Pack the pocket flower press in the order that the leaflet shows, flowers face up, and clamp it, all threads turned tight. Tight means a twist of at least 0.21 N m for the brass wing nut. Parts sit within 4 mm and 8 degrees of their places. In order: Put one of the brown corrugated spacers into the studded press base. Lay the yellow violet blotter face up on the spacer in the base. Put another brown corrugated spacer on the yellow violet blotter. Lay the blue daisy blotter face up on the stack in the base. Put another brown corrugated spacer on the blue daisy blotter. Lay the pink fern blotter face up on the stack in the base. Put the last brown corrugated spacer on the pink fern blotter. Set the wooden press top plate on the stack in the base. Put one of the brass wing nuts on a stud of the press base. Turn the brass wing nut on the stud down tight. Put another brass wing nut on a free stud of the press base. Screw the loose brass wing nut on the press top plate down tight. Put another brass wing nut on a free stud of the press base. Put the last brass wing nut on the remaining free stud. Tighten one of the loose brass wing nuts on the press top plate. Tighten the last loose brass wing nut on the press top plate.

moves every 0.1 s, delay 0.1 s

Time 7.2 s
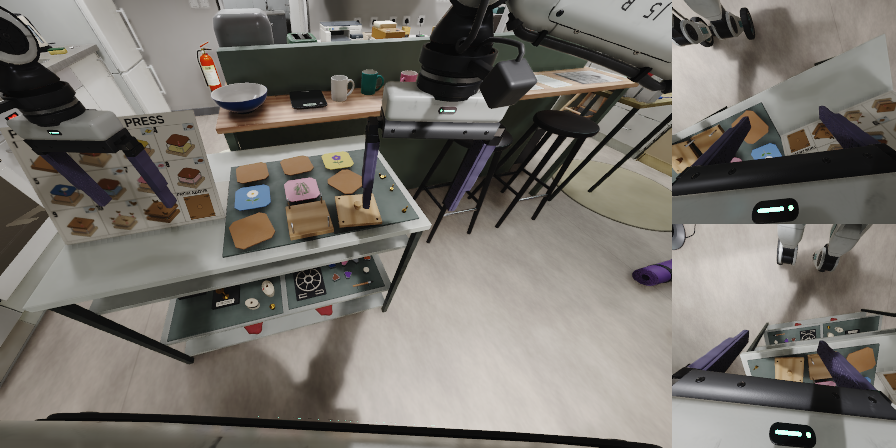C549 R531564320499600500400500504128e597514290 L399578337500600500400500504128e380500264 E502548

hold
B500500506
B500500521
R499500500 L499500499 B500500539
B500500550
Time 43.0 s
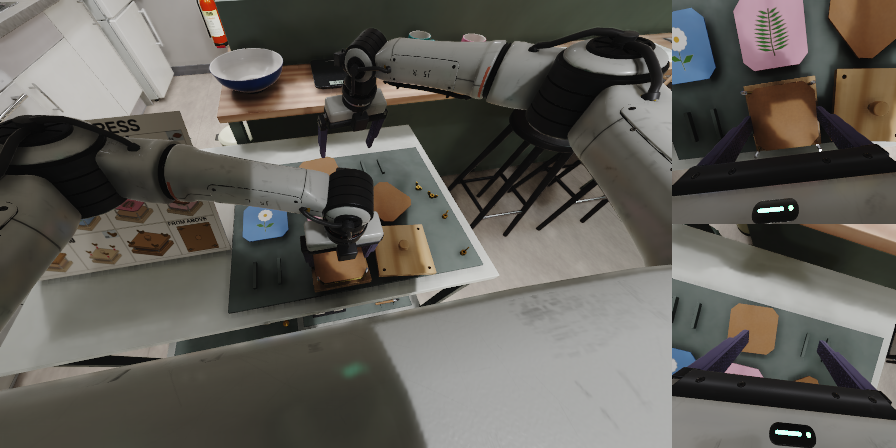C558 R508606385491595528595500530128e571532318 L502622307496599514598502519118e431540295 E490557

hold
hold
hold
hold
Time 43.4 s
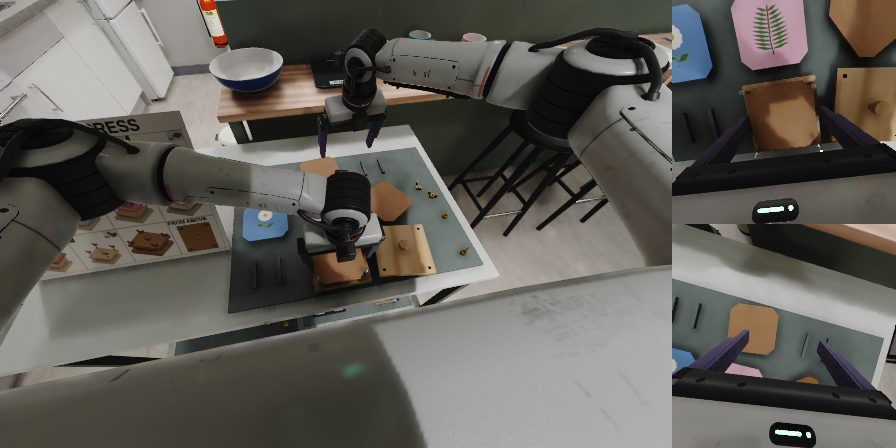C558 R508606384491595528595500530128e571532318 L502623307497599514598500518128e430540295 E490557

L499494500
L499486501
L499474501
L495466503
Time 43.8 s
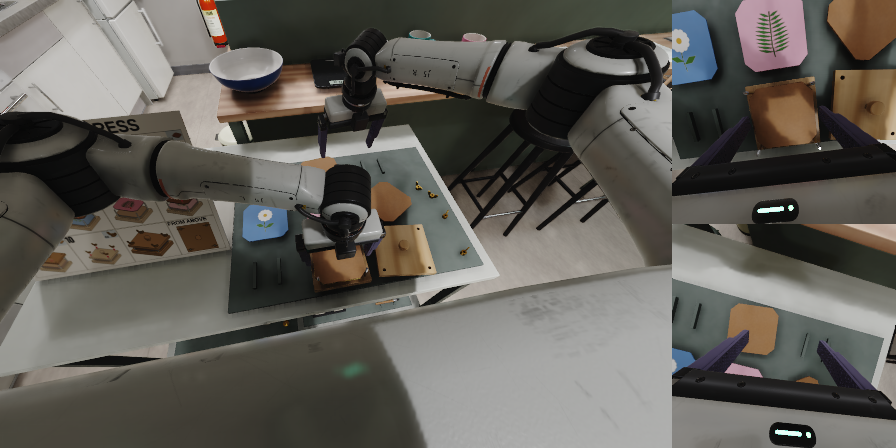C558 R508606384491595528595500530128e571532318 L502618307497599515598500519128e430539295 E490557

L481471512498500500500
L466483520496500500500
L458493525496500499500
L456498526496500499500
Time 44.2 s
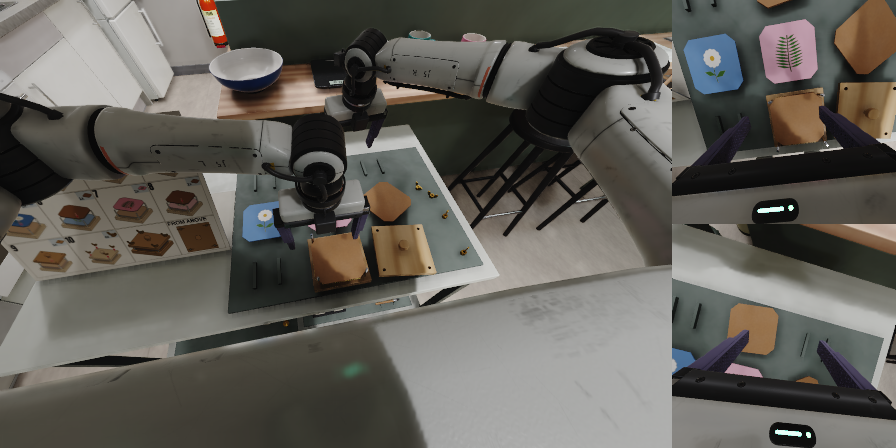C558 R508606384491595528595500530128e571532318 L491608313497599511598501518128e422533294 E490557

L456500526496500500500
L456501526497500500500
L455501527497500499500
L456501526496500499500
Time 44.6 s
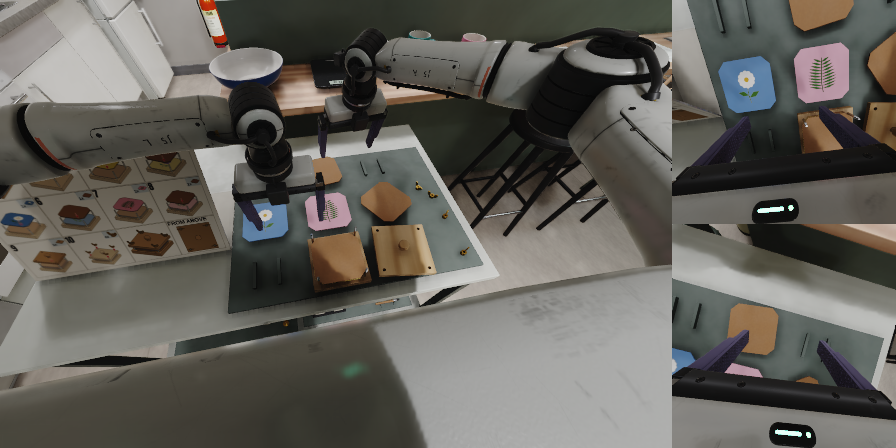C558 R508606384491595528595500530128e571532318 L472608325499600506598500518128e407533288 E490557

L458503525497500500500
L463507523497500500500
L475514515
L488520507
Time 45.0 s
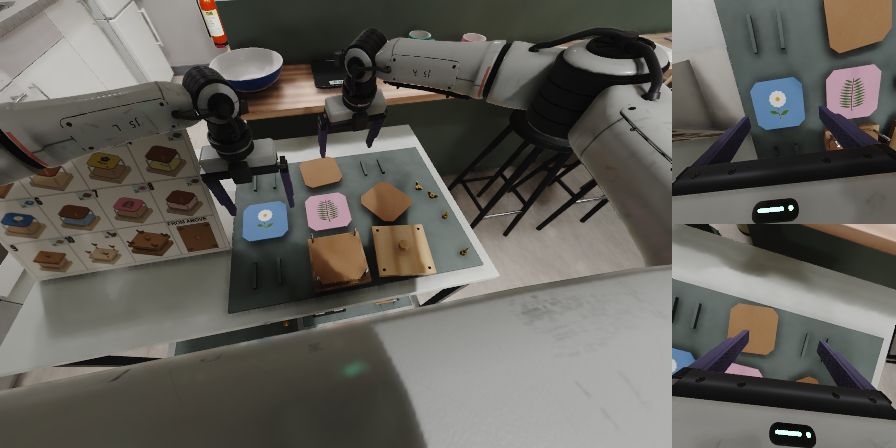C558 R508606384491595528595500530128e571532318 L455610335500600500598500518128e400534284 E490557

L496519502e502505501
L499515500
hold
L500503500
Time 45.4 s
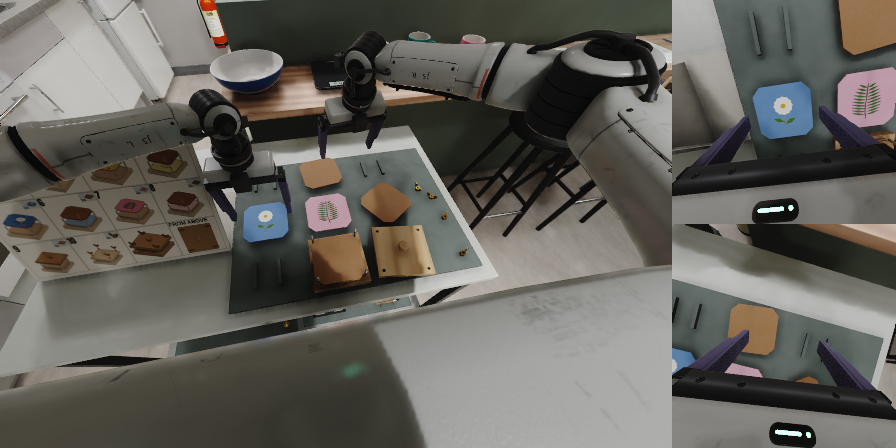C558 R508607384491595528595500530128e571532318 L453618336500600500598500518128e400538284 E490557

L501500500500500500500
hold
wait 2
L500504500
L500509499
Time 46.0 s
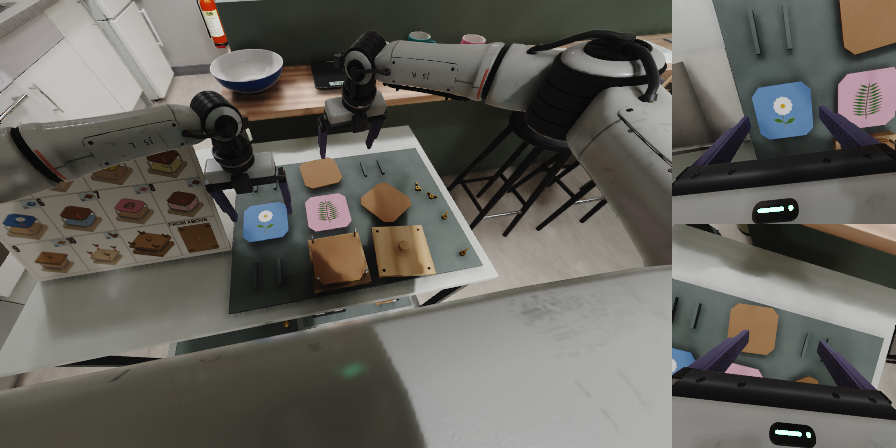C558 R508607384491595528595500530128e571532318 L453619336500600500598500518128e401538284 E490557

L500515498
L500517499
L500514500
L501510500
